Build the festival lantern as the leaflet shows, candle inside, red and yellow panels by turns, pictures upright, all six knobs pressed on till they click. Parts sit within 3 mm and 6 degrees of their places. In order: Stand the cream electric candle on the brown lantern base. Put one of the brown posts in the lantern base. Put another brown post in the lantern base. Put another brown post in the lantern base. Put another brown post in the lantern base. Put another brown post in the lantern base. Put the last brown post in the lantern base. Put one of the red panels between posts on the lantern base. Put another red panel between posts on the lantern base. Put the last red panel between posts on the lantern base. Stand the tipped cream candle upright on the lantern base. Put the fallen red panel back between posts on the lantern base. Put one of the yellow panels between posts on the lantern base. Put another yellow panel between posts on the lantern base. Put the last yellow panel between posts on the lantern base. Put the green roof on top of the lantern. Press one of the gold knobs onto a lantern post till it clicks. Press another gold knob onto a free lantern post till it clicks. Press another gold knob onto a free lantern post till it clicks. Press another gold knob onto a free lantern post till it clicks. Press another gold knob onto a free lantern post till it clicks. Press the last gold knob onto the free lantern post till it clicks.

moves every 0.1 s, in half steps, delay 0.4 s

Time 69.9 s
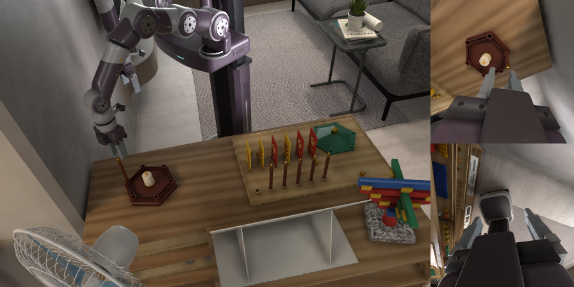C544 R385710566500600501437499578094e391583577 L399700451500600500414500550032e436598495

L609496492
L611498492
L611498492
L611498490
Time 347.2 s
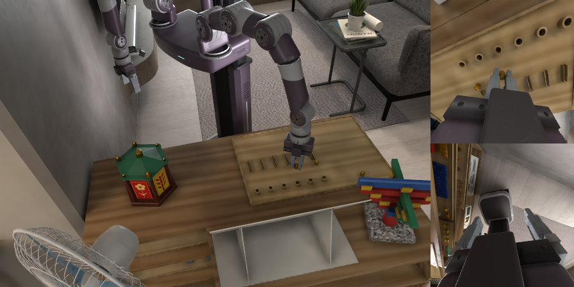C544 R385709565500600501437499578094e394584580 L548730450497600491407501538015e528610487

L394472493500504502500
L394474493
L394474491500504502500
L396472491500506502500
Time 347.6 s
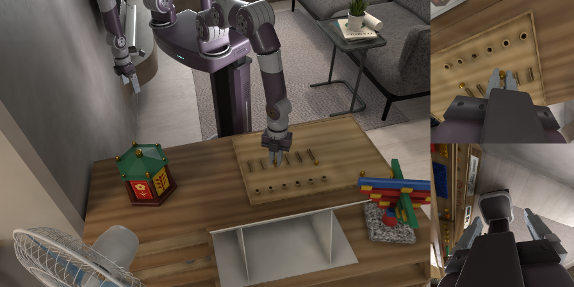C544 R385710565500600501437499578094e394584580 L529723448497600491407501537015e517603484

L396472491500506502500
L394472489500504502500
L394474491500504502500
L394472491500504502500
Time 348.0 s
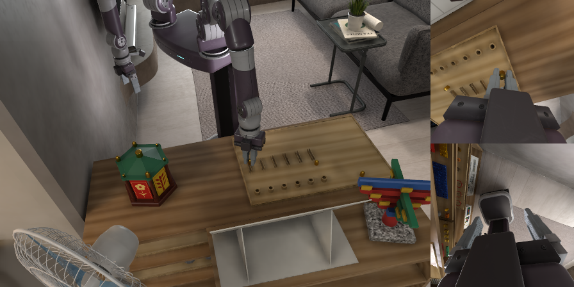C544 R385710565500600501437499578094e394584580 L506717445497600491408501540015e501596482

L394472491500504502500
L396472489500504502500
L396472489
L394474489
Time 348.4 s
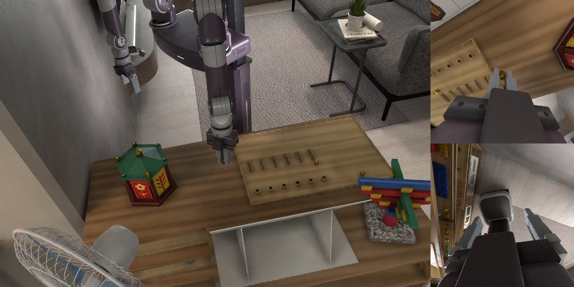C544 R385710565500600501437499578094e394584580 L483711443497600491410501543015e486591483

L392474490
L394476491
L394478491
L394478491500498502500
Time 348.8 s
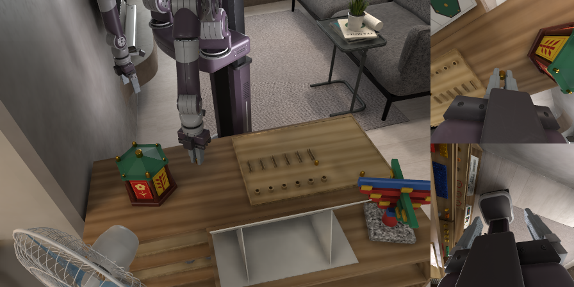C544 R385709565500600501437499578094e394584580 L458704440496600492411501545015e468588486

L394480491500496500500
L392482490498494500500
L394486491498494502500
L400494492500494502500
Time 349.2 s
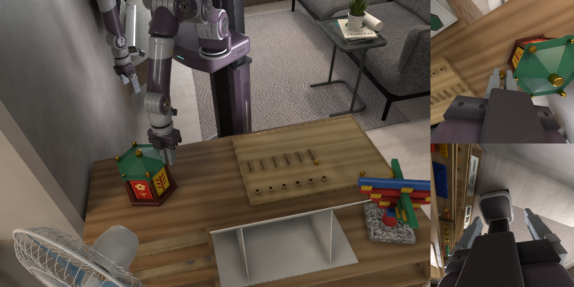C544 R385710565500600501437499578094e394584580 L438700437496600492411500545015e459589488

L410504493500492502500
L438516498
L465524502498498502500
L487524504
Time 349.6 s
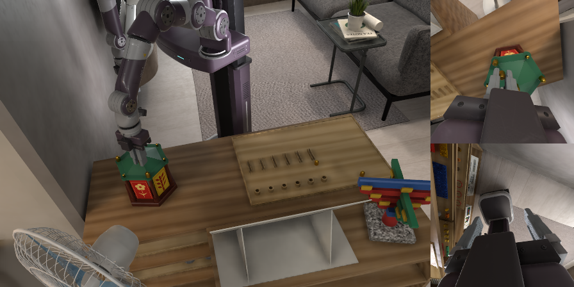C544 R385710565500600501437499578094e394584580 L415696435497600492409501541015e447595489

L499520504
L501514504
L501508504
hold
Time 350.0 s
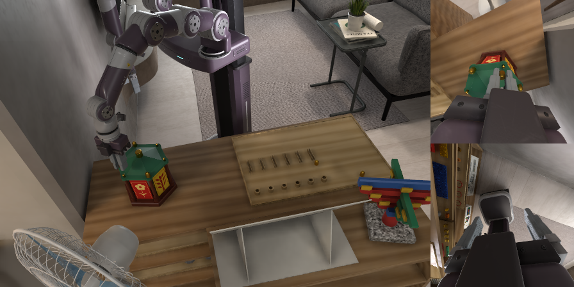C544 R385710565500600501437500578094e394583580 L400699433497600492407500538015e439606489

L503500507
hold
hold
hold
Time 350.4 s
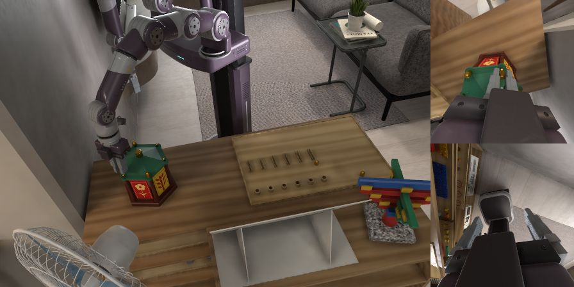C544 R385709565500600501437500578094e394583580 L400702433497600492407500538015e439608488

hold
hold
L503500505
hold
hold
L503498507
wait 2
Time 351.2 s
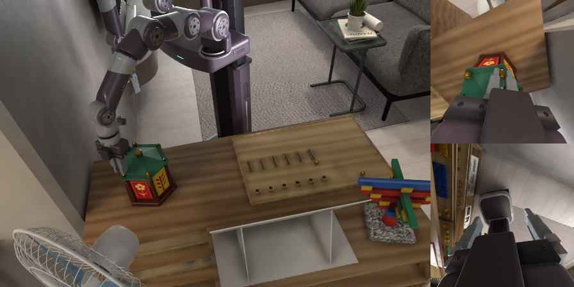C544 R385709565500600501437500578094e394583580 L400702433497600492407500538015e439608488

L501502504
L502506502
L503514505
L503520507
L503522507
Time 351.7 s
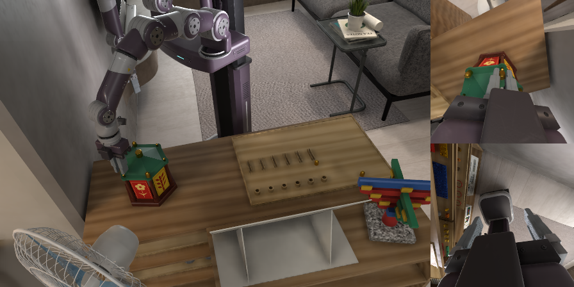C544 R385709565500600501437500578094e394583580 L400702433497600492407500538015e439607488

L503520505
L503518505
L503512507
hold
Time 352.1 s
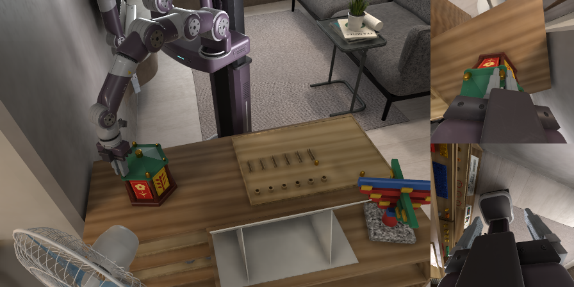C544 R385709565500600501437500578094e394583580 L400706433497600492407500538015e438610487

L503510507
hold
hold
hold
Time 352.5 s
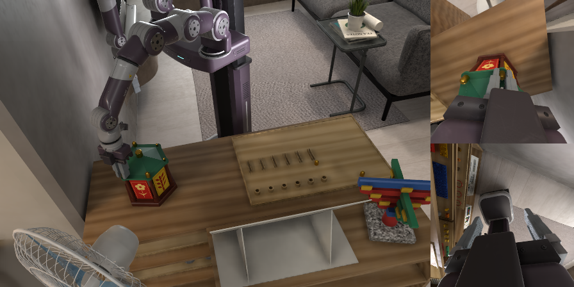C544 R385709565500600501437500578094e394583580 L400708433496600491407500538015e438612487

L505500507
L505492507
L503490507
hold
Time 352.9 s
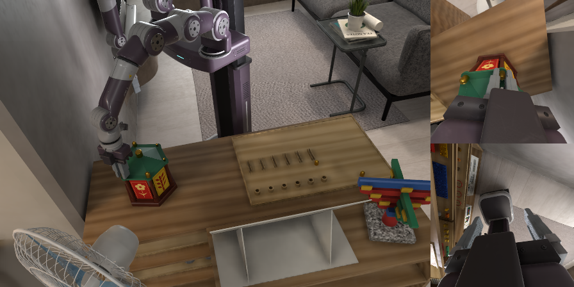C544 R385710565500600501437500578094e394584580 L400708432496600491407500538015e438612487

hold
hold
hold
L503502505
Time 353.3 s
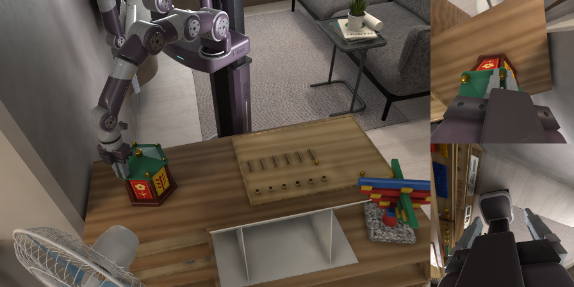C544 R385710565500600501437499578094e394583580 L400707433497600492407500538015e438611487

L503504505
L503504507
L503502507500500500514
L503500507500500500510
hold
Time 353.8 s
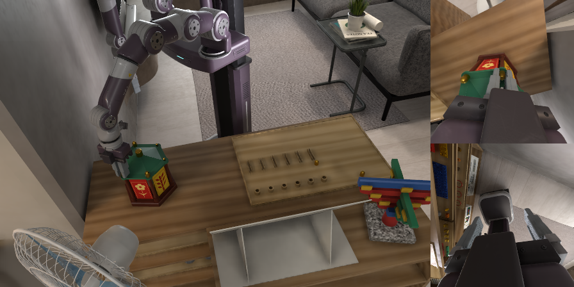C544 R385709565500600501437500578094e394583580 L400707433497600492407500538015e438611487

hold
hold
hold
L503480505
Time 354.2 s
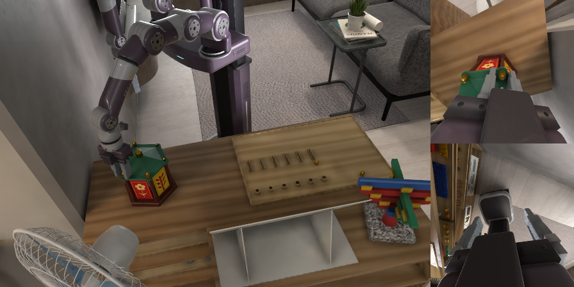C544 R385709565500600501437500578094e394583580 L400707433496600492407500538025e438611487

L509460506
L535450512
L566454517500498500507
L594472521502498498500
L608494524
